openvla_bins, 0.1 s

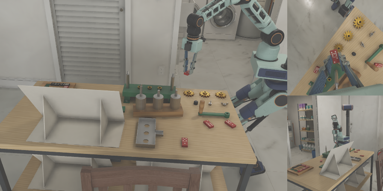R 258 -150 1503, -4 86 51, 76 36 -54, 26. Base. Camera 794, 3 -86 -51

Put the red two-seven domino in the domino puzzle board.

128 128 128 128 128 128 0 149 122 128
